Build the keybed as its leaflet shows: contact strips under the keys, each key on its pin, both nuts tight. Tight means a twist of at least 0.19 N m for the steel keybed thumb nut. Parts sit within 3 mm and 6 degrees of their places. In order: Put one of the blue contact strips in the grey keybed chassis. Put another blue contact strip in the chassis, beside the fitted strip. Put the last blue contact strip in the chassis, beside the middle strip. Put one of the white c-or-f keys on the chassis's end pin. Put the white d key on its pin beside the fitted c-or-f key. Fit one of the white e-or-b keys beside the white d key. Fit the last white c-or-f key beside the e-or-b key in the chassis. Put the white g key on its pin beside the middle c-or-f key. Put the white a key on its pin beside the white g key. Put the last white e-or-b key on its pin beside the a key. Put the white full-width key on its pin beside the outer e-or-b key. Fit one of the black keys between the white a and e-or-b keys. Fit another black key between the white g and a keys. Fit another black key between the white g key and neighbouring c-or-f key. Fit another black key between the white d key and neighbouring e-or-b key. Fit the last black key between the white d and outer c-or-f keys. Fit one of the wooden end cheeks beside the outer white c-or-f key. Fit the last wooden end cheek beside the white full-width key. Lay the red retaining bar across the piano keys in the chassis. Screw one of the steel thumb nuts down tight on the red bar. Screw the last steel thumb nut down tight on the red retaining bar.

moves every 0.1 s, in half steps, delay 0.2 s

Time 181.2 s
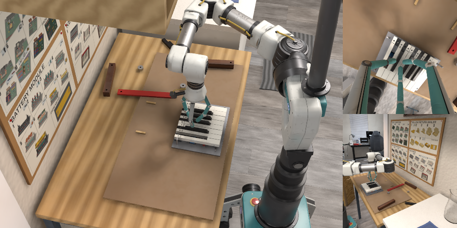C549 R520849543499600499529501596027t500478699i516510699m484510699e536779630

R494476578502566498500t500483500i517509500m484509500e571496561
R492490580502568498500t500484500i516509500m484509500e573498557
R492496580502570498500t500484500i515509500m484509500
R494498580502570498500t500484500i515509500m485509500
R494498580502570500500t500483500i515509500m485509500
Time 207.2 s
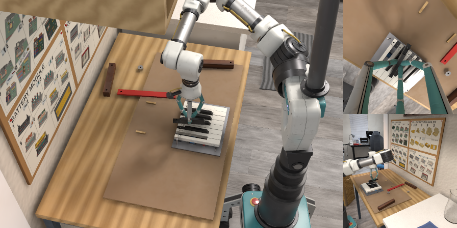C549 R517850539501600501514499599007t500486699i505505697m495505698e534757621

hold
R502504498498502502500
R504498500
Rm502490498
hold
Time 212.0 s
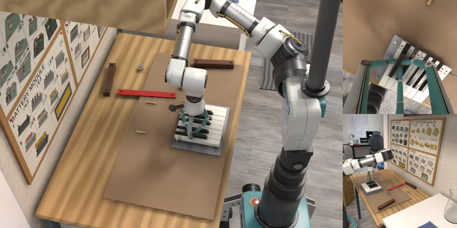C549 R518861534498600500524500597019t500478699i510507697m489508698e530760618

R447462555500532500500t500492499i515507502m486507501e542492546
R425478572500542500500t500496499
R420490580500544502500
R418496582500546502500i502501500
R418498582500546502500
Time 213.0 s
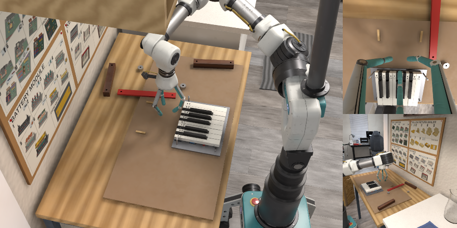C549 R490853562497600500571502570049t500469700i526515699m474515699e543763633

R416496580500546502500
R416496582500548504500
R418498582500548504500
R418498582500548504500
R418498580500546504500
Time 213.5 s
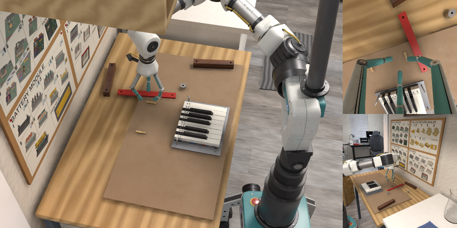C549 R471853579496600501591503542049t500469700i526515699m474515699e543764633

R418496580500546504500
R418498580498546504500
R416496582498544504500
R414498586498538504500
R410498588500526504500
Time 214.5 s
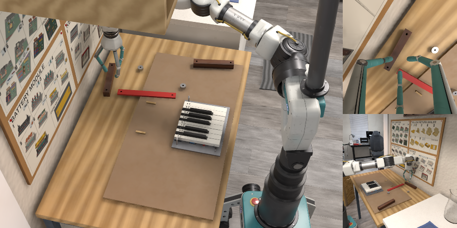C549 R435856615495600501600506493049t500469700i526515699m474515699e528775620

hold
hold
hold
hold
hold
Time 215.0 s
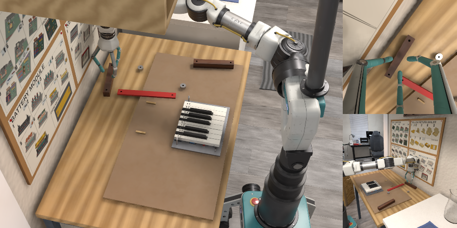C549 R433859616494600502600506493049t500469700i526515699m474515699e527776620

hold
R504496498
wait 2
R502510498
R502524498
R502538498
R502540498
R502536498
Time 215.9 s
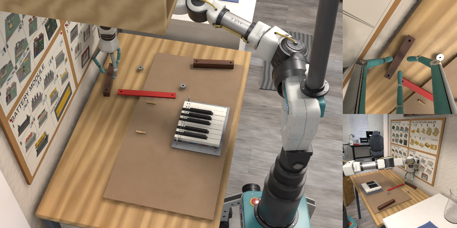C549 R433862616494600502600506493049t500469700i526515699m474515699e527778620

R502526498e492516490
R502516498
hold
hold
Rt500503500i498498500m502499500
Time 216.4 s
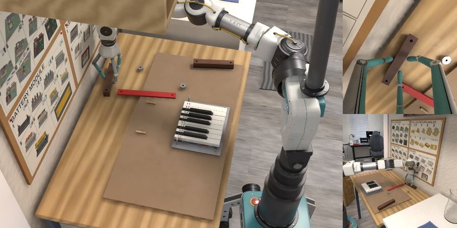C549 R433868616494600502600506493049t500469700i526515699m474515699e526780619

Rt500505500i496497500m504498500
Rt500506500
Rt500505500i496498500m504498500
Rt500501500i496498500m504498500
Rt500502499i499499500m501499500
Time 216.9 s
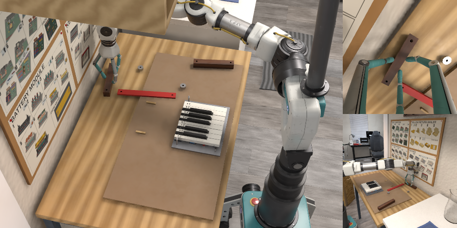C549 R433868616494600502600506493039t500474700i523513700m478514699e526780619

Rt500507498i495496498m504496498
Rt500512497i490493497m509493497
Rt500512497i489492496m510492497
Rt500513497i492491497
Rt500512497i496491498m505492498
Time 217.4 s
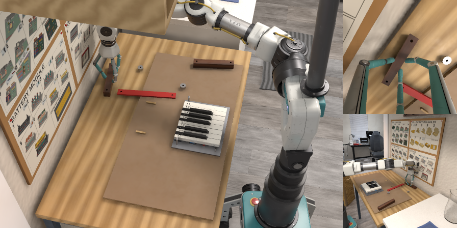C549 R433868617494600502600506493030t500476699i515512698m484512698e526780619

Ri497491498
Rm503491498
hold
R502492498i498490498
R502474498
R502450496m502490498
R504426496
R506410496
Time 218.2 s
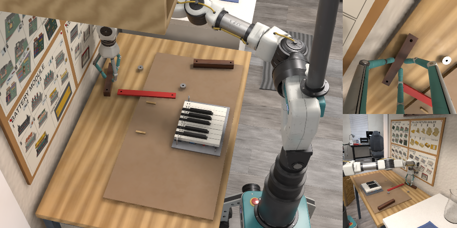C549 R432867617494600502600506493030t500475699i516511698m485512698e527779619

R512402489i499490499m501491499
R521404479
R546426454
R571452429500498500500
R588476412500490500500
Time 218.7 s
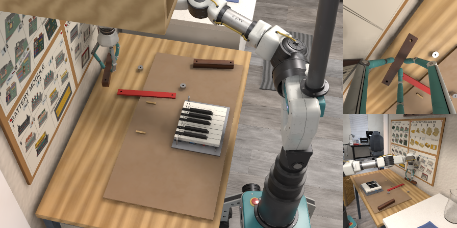C549 R435847613493600502600507493030t500475700i516510699m484511698e530769621

R594488405500478498500e546474540
R593494403500466496500e537480530
R593496401500458496500e533486526
R593498403498454496500e529494525
R594496405498452498500e525496521
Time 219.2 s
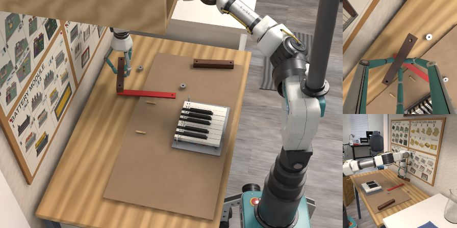C549 R452844596493600502600507507030t500475700i516510699m484511698e540762630

R594498405498452496500e519496515
R592496406500452498500e512492507
R591496404500452498500
R592496406500452498500
R592496406498452498500
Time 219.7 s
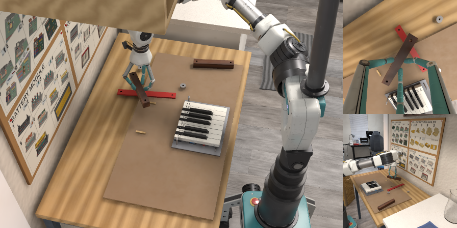C549 R472844576494600499591506541030t500475700i516510699m484511698e545760633

R592498406498454498500
R592498406498452498500
R592498406500452498500e485488483
R592498406500452498500e481486477
R592496406498454500500e479484471
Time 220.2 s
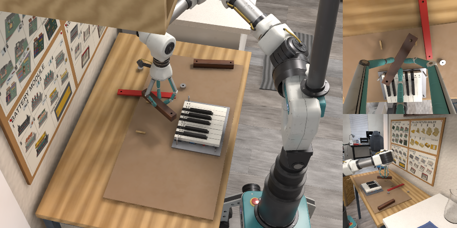C549 R492844556495600497571505570030t500475700i516510699m484511698e543758631

R594496405498454500500
R592496406498452500500
R592500406498452500500
R588506410498454498500
R569520429498466498500e466496456
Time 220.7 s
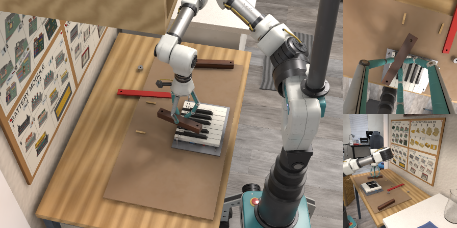C549 R511844536496600496542506591030t500475700i516510699m484511698e536754622

R546534454498478500500e475506471
R523530477498488500500
R512518491
hold
hold
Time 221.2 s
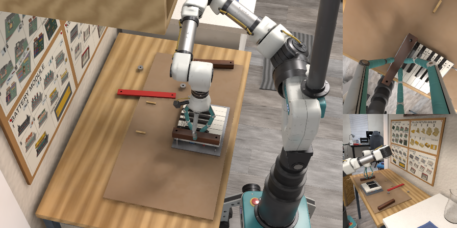C549 R523850524497600494522507597030t500475700i516510699m484511698e530754614

hold
hold
hold
R500498498
hold
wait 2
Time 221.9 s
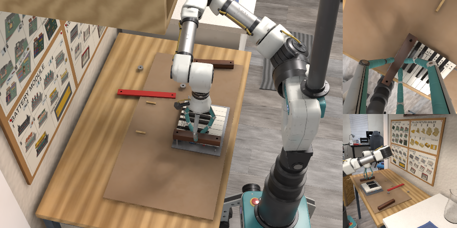C549 R523850524498600493522507597030t500475700i516510699m484511698e530754614

hold
R502500500498502502500
R502502500498504504500
R502504500498504504500
R502506500
R502510498
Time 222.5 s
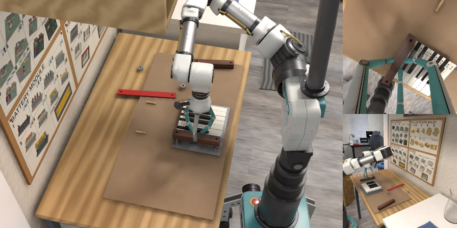C549 R522851525496600492524508597030t500475700i516510699m484511698e531755615

R502512498
R502512498
R502508498
R502504498
hold
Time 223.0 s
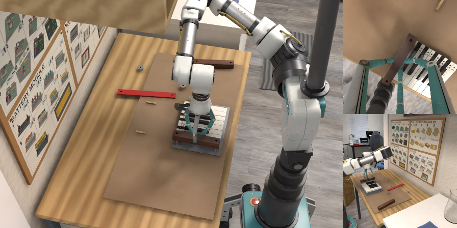C549 R522853525496600492524508597030t500475700i516510699m484511699e530756615

hold
hold
R500492498500500498500
R500486498498500496500
R498480498498500494500
R500480500498500492500
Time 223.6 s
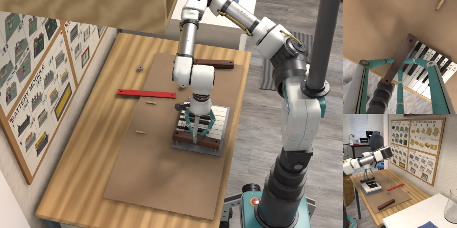C549 R522852525496600492524508597030t500475700i516510699m484511699e530756615

R502484498
R502490498
hold
hold
hold
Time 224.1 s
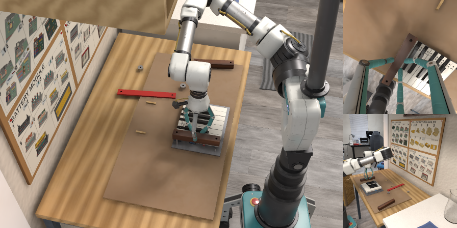C549 R522850525500600491524509597030t500475700i516510699m484511699e531756617

R502500498500500504500
R504502498502500508500
R506504498502500508500
R504506496
R502508498
R502510498t500514496i500491498m501491498
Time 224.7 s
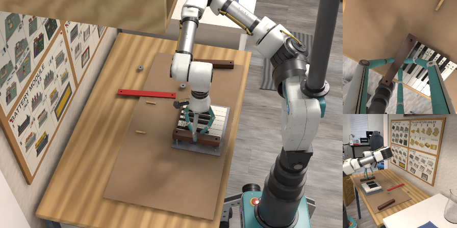C549 R522851525496600492524509597030t500475700i516510699m484511699e531756616

R502510498
R504508498
hold
R502502498
hold
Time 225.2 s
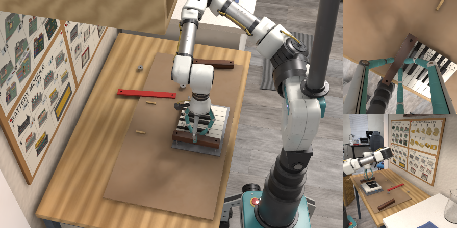C549 R522853525496600492524509597030t500475699i516510698m484511698e530757615

hold
hold
R500494498498500496500
R498488500498500490500
R496484500497500486500
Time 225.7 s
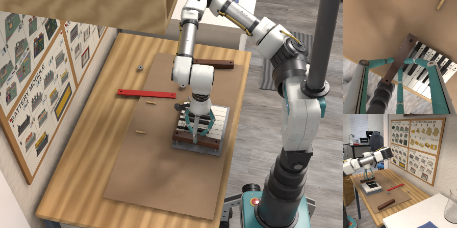C549 R522853525496600492524509597030t500475699i516510698m484511698e530757616

R496484500497500486500
R498488498498500490500
hold
hold
hold
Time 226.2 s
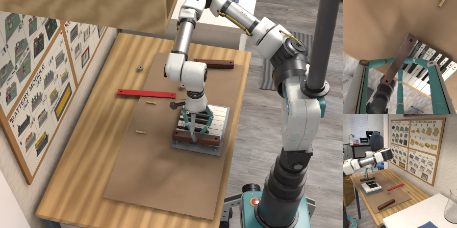C549 R522851525505599490524509597030t500475699i516510698m484511698e531759618

R504500498500502506500e506490500
R506502498502502510500
R506504498
R506504498
R502508498
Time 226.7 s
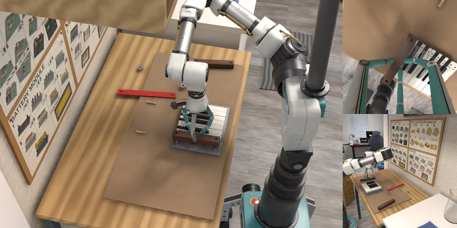C549 R522851525501600491525509596030t500475699i516510698m484511698e531757617

R502510498
R502512498
R502508498
R502504498
R502500498
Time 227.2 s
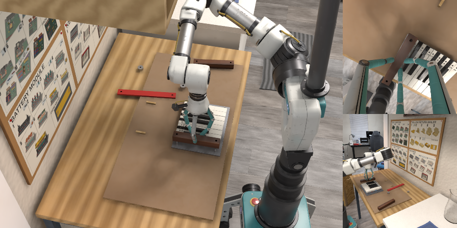C549 R522854525501600491525509596030t500475699i516510698m484511698e530758616

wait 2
R502490498500500502500
R504482498500500504500
R504474496502498506500
R506474496502498506500
R504482496
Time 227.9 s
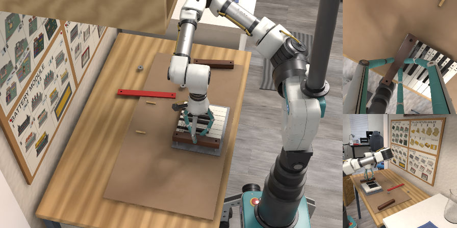C549 R522853525499600491525509596030t500475699i516510698m484511698e531757616

hold
hold
hold
R502500498
R502502498
R502504498
